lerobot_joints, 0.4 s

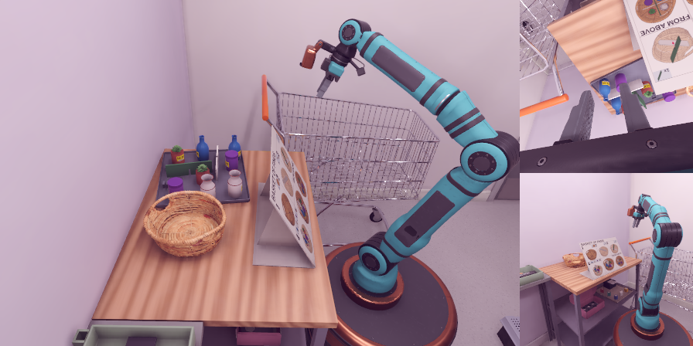R joints 23 -24 95 14 92 -37, 423 -96 1216, 36 12 -93, -28 96 1, 32. Base. Camera 118 1079 1692, 34 -74 -58, -90 -43 3
{"j1.pos": 23.2, "j2.pos": -23.7, "j3.pos": 94.7, "j4.pos": 14.4, "j5.pos": 91.8, "j6.pos": -37.0, "grip.pos": 29, "forward.pos": 0.0, "left.pos": 0.0, "turn_left.pos": 0.0}

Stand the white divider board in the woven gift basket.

{"j1.pos": 23.2, "j2.pos": -23.7, "j3.pos": 94.7, "j4.pos": 14.4, "j5.pos": 91.8, "j6.pos": -37.0, "grip.pos": 29, "forward.pos": 46.5, "left.pos": -69.1, "turn_left.pos": 0.0}
